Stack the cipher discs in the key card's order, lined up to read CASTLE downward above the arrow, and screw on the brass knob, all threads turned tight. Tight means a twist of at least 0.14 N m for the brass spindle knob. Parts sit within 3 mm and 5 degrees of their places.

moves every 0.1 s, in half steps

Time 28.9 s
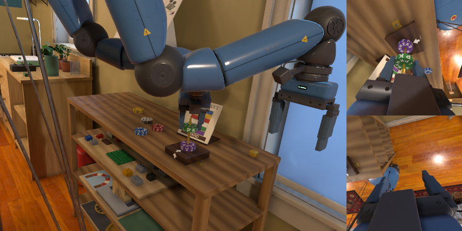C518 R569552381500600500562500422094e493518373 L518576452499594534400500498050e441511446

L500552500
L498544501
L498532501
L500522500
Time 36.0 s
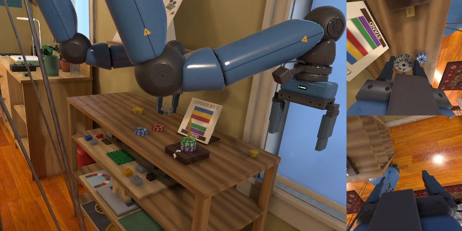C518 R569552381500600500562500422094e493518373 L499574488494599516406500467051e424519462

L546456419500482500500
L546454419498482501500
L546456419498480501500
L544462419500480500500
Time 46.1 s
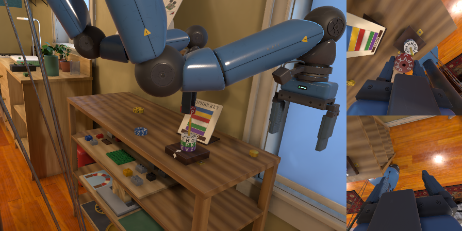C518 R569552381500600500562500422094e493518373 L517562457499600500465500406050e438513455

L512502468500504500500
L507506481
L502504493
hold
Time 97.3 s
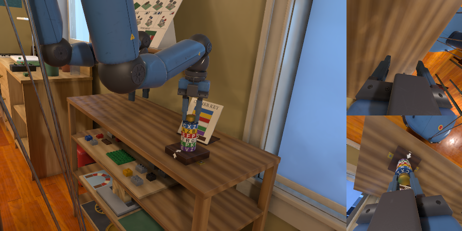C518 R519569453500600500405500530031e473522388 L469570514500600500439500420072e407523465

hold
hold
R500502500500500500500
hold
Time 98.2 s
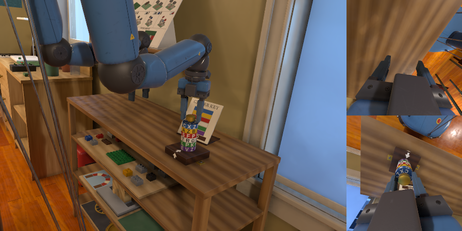C518 R519569453500600500403500526041e473522388 L469570514500600500440500420072e407523465

R500498500500390500500
R500498500500390500500
R500500500500390500500
R498500501500390500500
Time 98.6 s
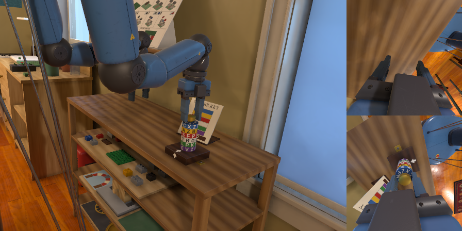C518 R519568453500600500416500446041e473522388 L469570514500600500440500420072e407523465

R498500501500390500500
R500500500500390500500
R500500500500390500500
R500498500500390500500
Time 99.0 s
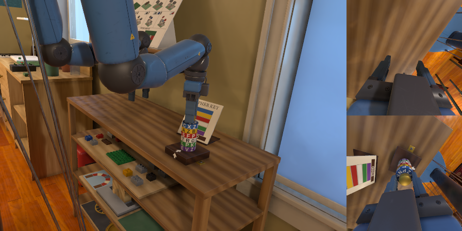C518 R519569453500600500484500401041e473522388 L469570514500600500440500420072e407523465

R499498498500390500500
R499500498500390500500
R500500500500390500500
R500500500500390500500
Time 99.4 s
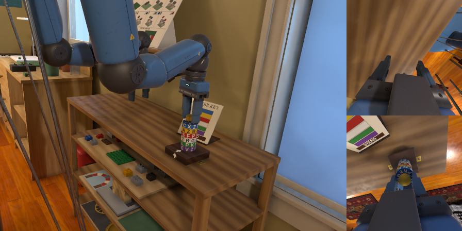C518 R519569453500600500562500422041e473522388 L469570514500600500440500420072e407523465

R500498500500390500500
R500500500500390500500
R500500500500390500500
R500500500499390498500
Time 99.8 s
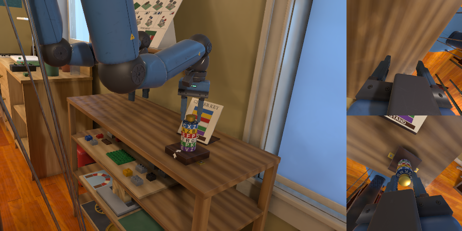C518 R519569453500600500600500494041e473522388 L469570514500600500440500420072e407523465

R500498500499390498500
R500498500500390500500
R500500500500390500500
R499500498500390500500
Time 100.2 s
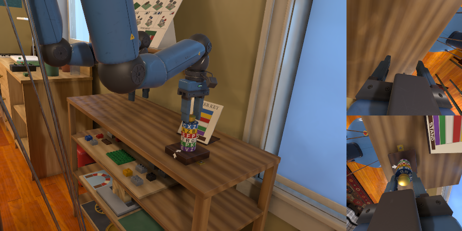C518 R519568453500600500572500570041e473522388 L469570514500600500439500420072e407523465

R499500498500392500500
R500500500500402500460
R498500501500438500500
R498498501500474500500
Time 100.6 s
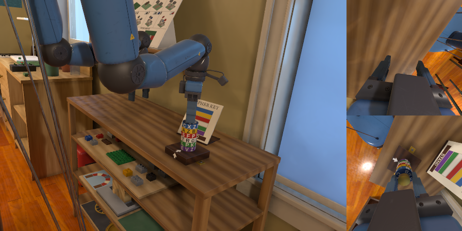C518 R519569453500600500512500599035e473522388 L469570514500600500440500420072e407523465

R500498500
hold
hold
R501498502500546500500
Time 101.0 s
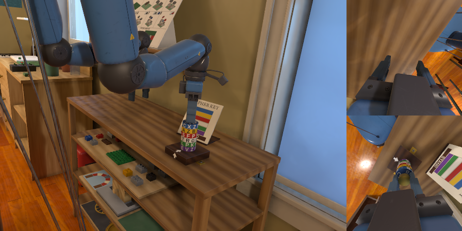C518 R519569452500600500514500599031e473522388 L469570514500600500439500420072e407523465

R501498502500594500500
R501498502500610500500
R501498502500612500500
R501498502500612500500
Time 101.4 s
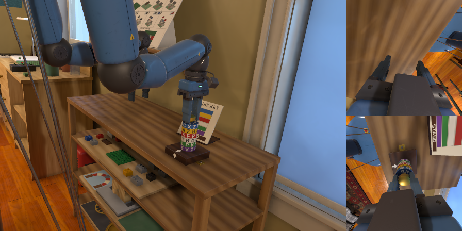C518 R519569452500600500581500558031e473522388 L469570514500600500439500420072e407523465

R501498502500612500500
R501498502500612500500
R501498502500612500500
R501498502500612500500
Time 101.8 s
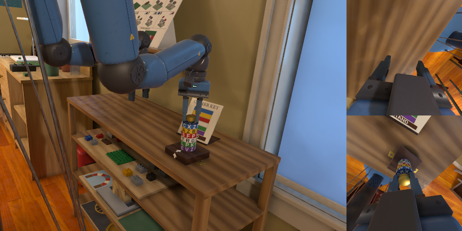C518 R519569452500600500598500479031e473522388 L469570514500600500440500420072e407523465

R501498502500612500500
R501498502500612500500
R501498502500610500500
R501498502500610500500
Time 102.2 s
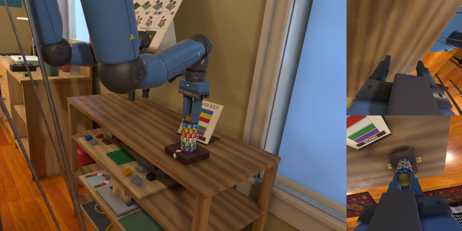C518 R519569452500600500551500414031e473522388 L469570514500600500439500420072e407523465

R501498502500612500500
R501498502500612500500
R501498502500608500500
R501498502500592500500
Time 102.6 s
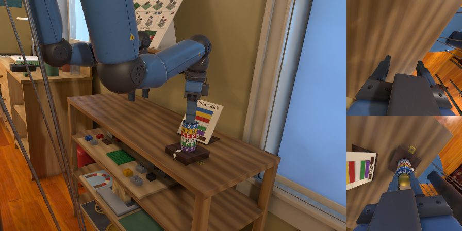C518 R519569452500600500474500404031e473522388 L469570514500600500439500420072e407523465

R501498502500574500500
R501498502500560500500
R501498502500554500500
R501500502500550500500
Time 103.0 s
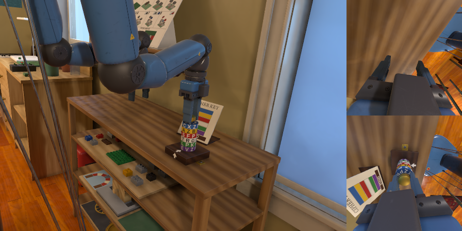C518 R519569452500600500436500423032e473522388 L469570514500600500440500420072e407523465

R501500502499542498500
R501500502501534498500
R501500502502528499500
R501500502500520500500
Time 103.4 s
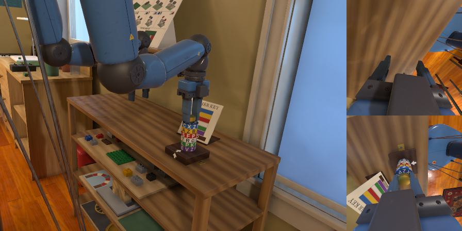C518 R518569452500600500421500439031e473522388 L469570514500600500440500420072e407523465

R501500502500514500500
hold
hold
R500500500500504500519
hold
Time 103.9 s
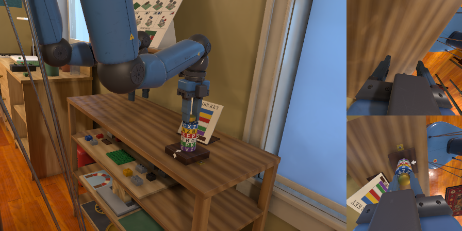C518 R518569453500600500418500443031e473522388 L469570514500600500440500420072e407523465

hold
hold
hold
R500498500
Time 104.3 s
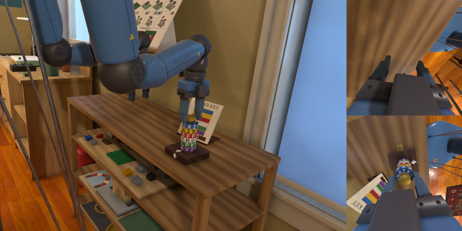C518 R519569453500600500418500443050e473522388 L469570514500600500440500420072e407523465

R500496500500500500540
R499488498500498500540
R497478497500494500530
R493472491501482498500
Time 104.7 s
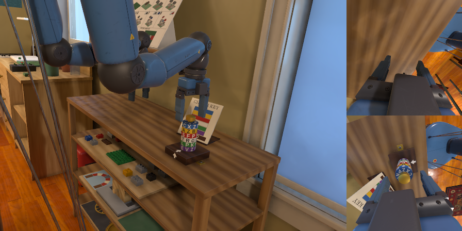C518 R518566452500600500419500442090e473522388 L469570514500600500440500420072e407523465

R487472485501470496500
R484478482500466494500
R484484482500464494500
R484486482500464494500
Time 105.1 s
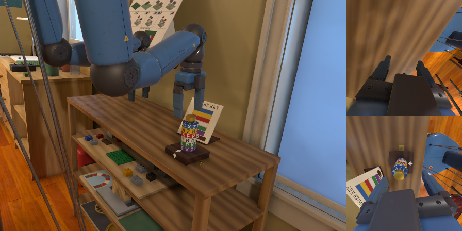C518 R515561449505600502436504424094e469523384 L469570514500600500439500420072e407523465

R482486482500464494500
R482486482498464494500
R484488482498464494500
R484488482498464494500
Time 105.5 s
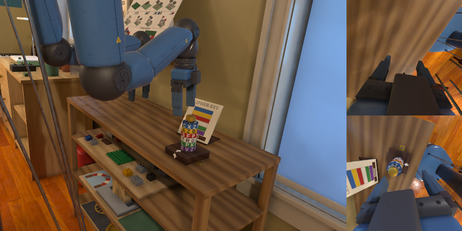C518 R512558445509600503459506409094e466524379 L469570514500600500440500420072e407523465

R484488480498464494500
R484488482498464492500
R484490482498464492500
R484490482496464493500
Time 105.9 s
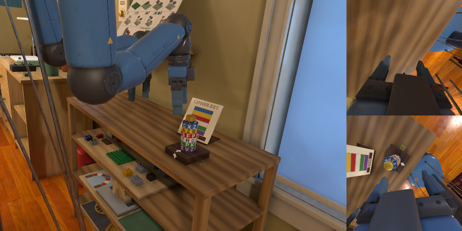C518 R508556441513599505487506401094e462525373 L469570514500600500440500420072e407523465

R484488482496464493500
R484488482496464493500
R484488482496464493500
R484490482496466493500
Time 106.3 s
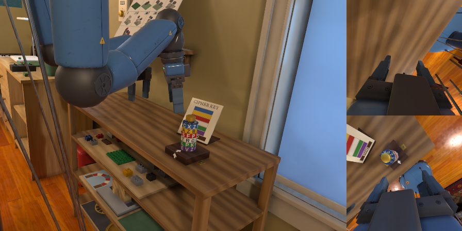C518 R505553437517598506515503401094e459525368 L469570514500600500440500420072e407523465

R485490485496470493500
R490492488496480495500
R494496493498488499500
R497498497500494500500
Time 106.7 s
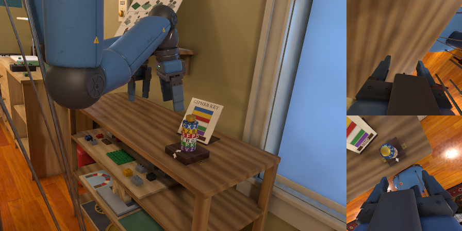C518 R503552434520598507531500405094e457525365 L469570514500600500439500420072e407523465

R500500500500498500500
hold
hold
hold
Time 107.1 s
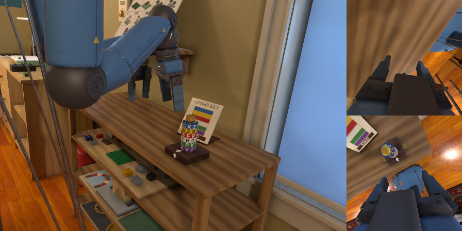C518 R503552434520598507532500405094e457525364 L469570514500600500440500420072e407523465

hold
hold
hold
hold
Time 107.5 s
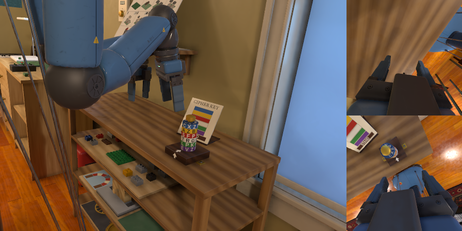C518 R503552434520598507532500405094e457525364 L469570514500600500440500420072e407523465

hold
hold
hold
hold
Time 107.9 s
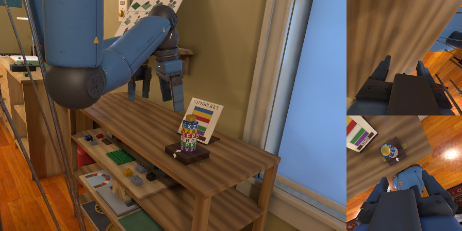C518 R503552434520598507532500405094e457525364 L469570514500600500440500420072e407523465

done
